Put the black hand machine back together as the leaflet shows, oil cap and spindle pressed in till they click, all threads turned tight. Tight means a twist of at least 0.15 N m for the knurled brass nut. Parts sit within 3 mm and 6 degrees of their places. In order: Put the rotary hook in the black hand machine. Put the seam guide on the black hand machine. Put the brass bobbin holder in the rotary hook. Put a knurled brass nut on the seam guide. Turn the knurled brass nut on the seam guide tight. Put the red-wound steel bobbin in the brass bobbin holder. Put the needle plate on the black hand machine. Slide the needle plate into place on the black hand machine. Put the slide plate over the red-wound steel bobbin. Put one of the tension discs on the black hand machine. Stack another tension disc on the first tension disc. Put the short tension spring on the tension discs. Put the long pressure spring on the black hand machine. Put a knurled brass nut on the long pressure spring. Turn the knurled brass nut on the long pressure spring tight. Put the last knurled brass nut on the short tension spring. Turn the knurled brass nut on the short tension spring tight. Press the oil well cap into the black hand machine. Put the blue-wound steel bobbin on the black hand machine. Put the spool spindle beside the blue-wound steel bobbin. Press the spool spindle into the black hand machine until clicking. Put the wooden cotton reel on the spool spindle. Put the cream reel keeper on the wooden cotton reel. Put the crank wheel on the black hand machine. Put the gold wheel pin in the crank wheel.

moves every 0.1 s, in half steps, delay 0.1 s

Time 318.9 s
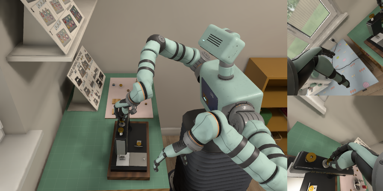C536 R481674443501600500414501552006t513530605i520549605m506547605e518610503 L527656368500600500598500518081t513510603i518411604m503410605e608644339

R502490504499506501500
hold
Ri500501500m500499499
Rm500498498
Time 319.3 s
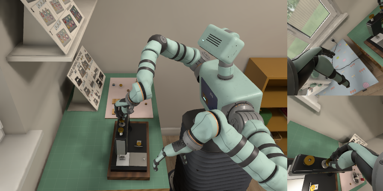C536 R481673443500600500417500556007t513530605i520548605m506551607e520609500 L527656368500600500598500518081t513510603i518411604m503410605e608644339

hold
hold
R502498504500454500500m500499500
R502498504500406500500
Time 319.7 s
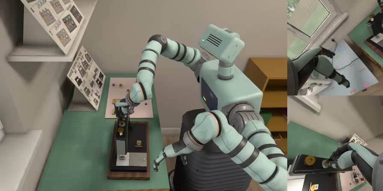C536 R481673443500600500415500552006t513530604i520549605m506549605e520609500 L527656368500600500598500518081t513510603i518411604m503410605e608644338

R503498505499390499500
R503498505499388499500
R503496503497388500500
R503496503497390500500
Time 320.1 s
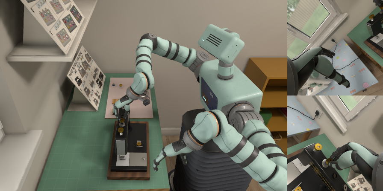C536 R481673443501600501404501473006t513530604i520549605m506548605e510616521 L527656368500600500598500518081t513510603i518411604m503410605e608644338

R503498503497390500500
R500498503497388500500
R499496504499388499500
R499496504499390499500
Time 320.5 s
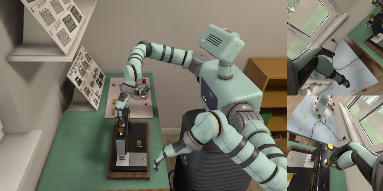C536 R481673443500600501456501410006t513530604i520549605m506548605e506632536 L527656368500600500598500518081t513510603i518411604m503410605e608644338

R500498503499390499500
R501498501499388499500
R501498501499388499500
R501498501499396499500
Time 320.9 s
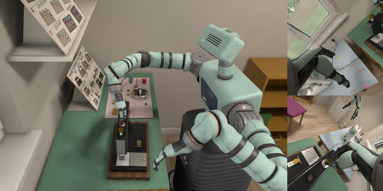C536 R481673444500600501537501407006t513530604i520549605m506548605e504644529 L527656368500600500598500518081t513510603i518411604m503410605e608644338

R504504501499436499500
R506510502500484500500e503518476
R504506504501542501500
R502504504503590500500
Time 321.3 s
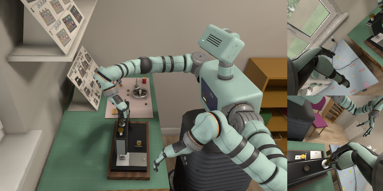C536 R481674443500600500565500424005t513529605i520548605m506547605e505646516 L527656368500600500598500518081t513510603i518411604m503410605e608644338

R500504506500608500500m500502501
R502504504499612499500i500501501
R501506501499612499500i500501501
R501506501499610499500
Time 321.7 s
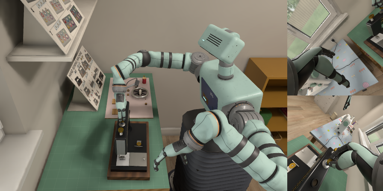C536 R481674443500600501490501400006t513530605i520548605m506549605e504645533 L527656368500600500598500518081t513510603i518411604m503410605e608644338

R500506503500610500500
R500506503500612500500
R500506503500612500500i501502501
R500506503500612500500m499500500
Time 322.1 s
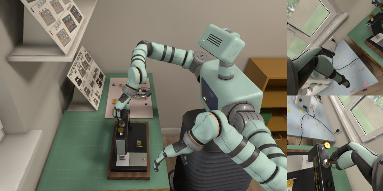C536 R481674443500600500420500440006t513530605i520548605m506549605e506631534 L527656368500600500598500518081t513510603i518411604m503410605e608644338

R500506503500612500500m499499500
R500506503500612500500
R500506503501612501500e548450385
R500504503501604501500m501500500
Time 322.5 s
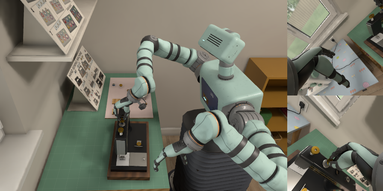C536 R481674443501600499402501519005t513530605i520547605m505548605e511617515 L527656368500600500598500518081t513510603i518411604m503410605e608644339

R502498504501566501500i500503500
R502492504500516500500
R502492507500458500500
R503494505500412500500i499500500
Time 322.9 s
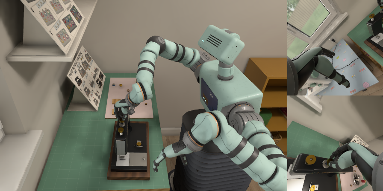C536 R481673443501600500413501550007t513530604i520550605m506549605e518611502 L527656368500600500598500518081t513510603i518411604m503410605e608644339

R504496504499394501500i500499500e447556600
R503496503499390501500
R501498501499390499500i500499500
R501498501499390499500
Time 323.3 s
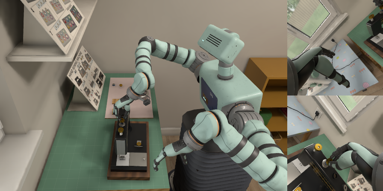C536 R481673443500600501404501473006t513530604i520549605m506549605e509621522 L527656368500600500598500518081t513510603i518411604m503410605e608644339

R502498504497388500500
R500498506497390500500
R500498506499390499500
R500498503499390499500
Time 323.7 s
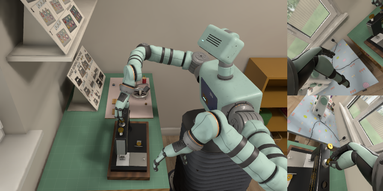C536 R481673444500600501455501411006t513530604i520549605m506549605e505636536 L527656368500600500598500518081t513510603i518411604m503410605e608644338

R499498501499390499500
R501498501499390499500
R501498501500388497500
R501498501500396497500
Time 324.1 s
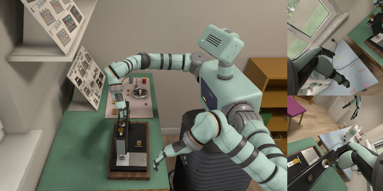C536 R481673444499600501536501407006t513530604i520549605m506549605e504646529 L527656368500600500598500518081t513510603i518411604m503410605e608644338

R504504501499436499500
R504510501500484500500
R504506504501542501500
R503506505503590500500
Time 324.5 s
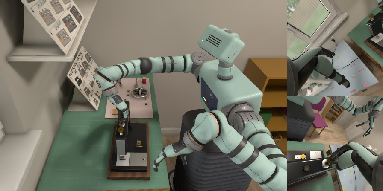C536 R481674443500600500565500424006t512530605i520549605m506548605e505646516 L527656368500600500598500518081t513510603i518411604m503410605e608644338

R502504504501608499500
R500504503500612500500
R500504503499612499500m499500501
R501504501499612499500
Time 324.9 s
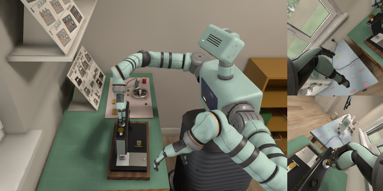C536 R481674443500600501491501400006t513530604i520549605m506548604e504645533 L527656368500600500598500518081t513510603i518411604m503410605e608644338

R501504501499612499500
R500504503499612499500m500501502
R500504503500612500500
R500504503500612500500m500502502
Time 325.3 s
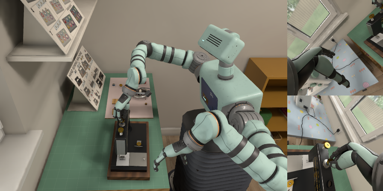C536 R481674443501600500420501440005t513530604i520549606m505547604e506631534 L527656368500600500598500518081t513510603i518411604m503410605e608644338

R500504503500612500500
R503504503501612501500m501503502e540436394
R502504504501612501500t499499500i500499500m501504503
R500502503500606503500
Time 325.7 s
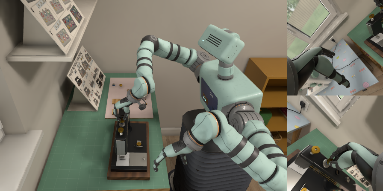C536 R481674443501600500402501519005t513531604i520550606m505547604e512616515 L527656368500600500598500518081t513510603i518411604m503410605e608644339

R500496503500568503500i500498499m501505503
R502490504
Ri499498499m500505502
R502494504m500502500
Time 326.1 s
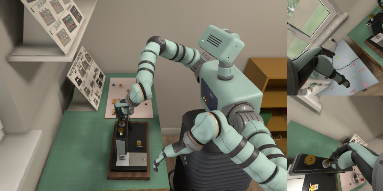C536 R481673443501600500417500555007t512529604i520548605m506550607e518611501 L527656368500600500598500518081t513510603i518411604m503410605e608644339

Ri500501501m499498499
Rm500497498
hold
Rm500499499
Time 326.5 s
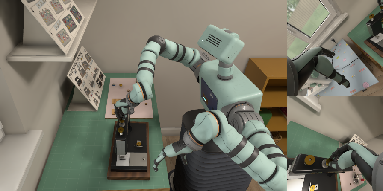C536 R481673443500600500417500555007t512530604i520549606m506549606e519611501 L527656368500600500598500518081t513510603i518411604m503410605e608644339

R502498504500476500500
R503498503500432500500
R502496504499400499500
R503496505499390499500
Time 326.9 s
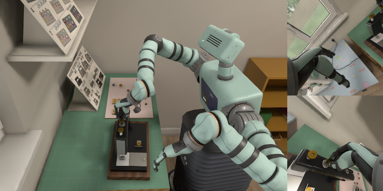C536 R481673443500600501403500525007t512530604i520549606m505549605e516612507 L527656368500600500598500518081t513510603i518411604m503410605e608644339

R502498504497390500500
R502498504497390500500
R502498504499388499500
R502498504500388500500
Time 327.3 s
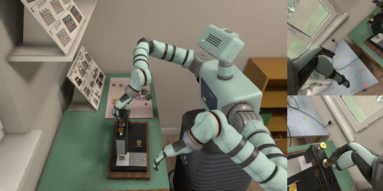C536 R482673443501600501417501445007t512530604i520549606m505549605e507625529 L527656368500600500598500518081t513510603i518411604m503410605e608644338

R500496503497390500500
R500496503496390499500
R499498504499390499500
R500500503499388499500
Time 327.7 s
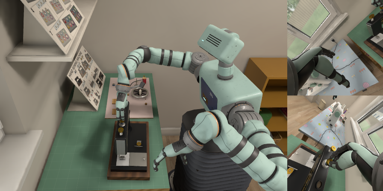C536 R481673444500600501485501401007t512530604i520549606m505549605e504640536 L527656368500600500598500518081t513510603i518411604m503410605e608644338

R501498501499388499500
R501498501499388499500
R503500503499414499500
R504508501500458500500
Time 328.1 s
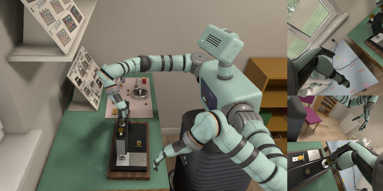C536 R481673444500600499562499421007t512530604i520549606m505549605e504646521 L527656368500600500598500518081t513510603i518411604m503410605e608644338

R503508503501514501500
R503504505503568500500
R502504504501600499500t501501500i500501500
R502504504500612500500m500500501
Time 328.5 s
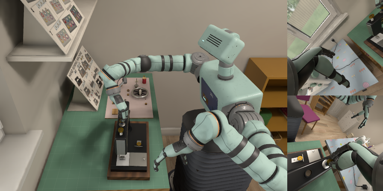C536 R481674443500600501542501409006t512529604i520548605m505549604e504647522 L527656368500600500598500518081t513510603i518411604m503410605e608644338

R500504503500612500500
R501504501499610499500
R501504501499612499500
R503504503499612499500
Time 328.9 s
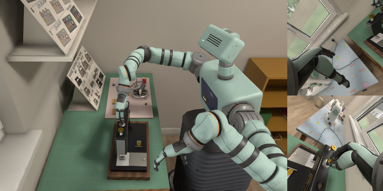C536 R481674443500600501461501408006t513530605i520548605m505548605e504639536 L527656368500600500598500518081t513510603i518411604m503410605e608644338

R503504503500612500500m500501502
R500504503500612500500m500501502
R500504503500612500500m500502502
R500504503500612500500
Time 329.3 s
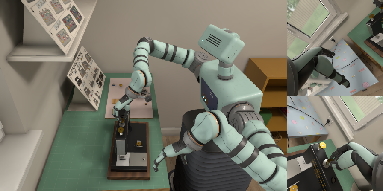C536 R481674443501600500405501468005t513530604i520549605m505547605e507624528 L527656368500600500598500518081t513510603i518411604m503410605e608644338

R500504503500612500500
R502504504501612501500m500504502
R502500504501586501500
R502492504500542503500
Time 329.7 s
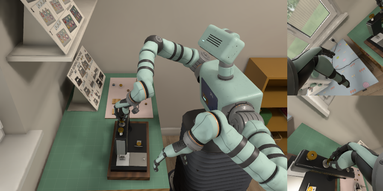C536 R481674443501600500411501546006t513530604i520549606m505547605e516612506 L527656368500600500598500518081t513510603i518411604m503410605e608644339

R502490504499488501500m501504502
R503494505500434500500m500502501
R503496505500400500500m500499499
R503496503497390500500m500498499
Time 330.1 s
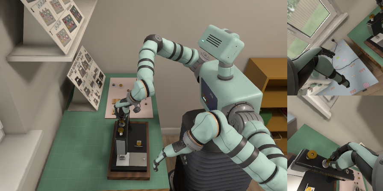C536 R481673443501600501403501525007t513530604i520549606m506551607e515612508 L527656368500600500598500518081t513510603i518411604m503410605e608644339

R503496503497390500500m500498499
R502498504500390500500
R500498503500390500500
R500498503499388499500
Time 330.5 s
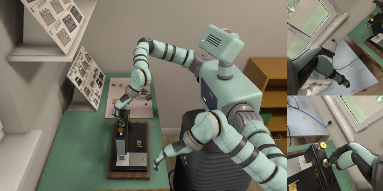C536 R482673443500600502417501445006t513530604i520549606m505549606e507625529 L527656368500600500598500518081t513510603i518411604m503410605e608644338

R500498506496388499500
R502498504496390499500
R500498503499390499500
R499498501499390499500
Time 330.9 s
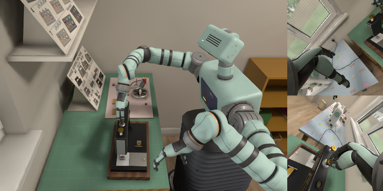C536 R481673444499600501485501401006t513530604i520549606m505549606e504640536 L527656368500600500598500518081t513510603i518411604m503410605e608644338

R501498501499390499500
R501498501500390497500
R503500500499414499500
R504508501500458500500e509510444
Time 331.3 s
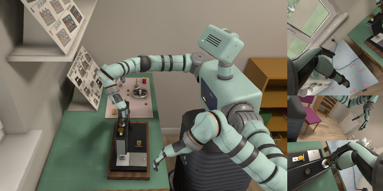C536 R481673444500600499562499421006t513530604i520549606m505549606e504646521 L527656368500600500598500518081t513510603i518411604m503410605e608644338

R504508504503514500500e500522503
R503506505503568500500
R503506505501602501500
R500504506500612500500
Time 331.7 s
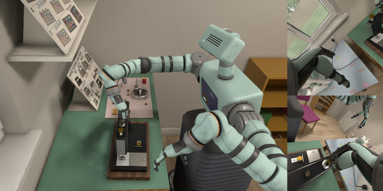C536 R481674443500600500542501409007t512530605i520549606m505549605e504649522 L527656368500600500598500518081t513510603i518411604m503410605e608644339

R500504503499612499500
R501504501499610499500
R501504501499610499500
R501504501499612499500i500499500
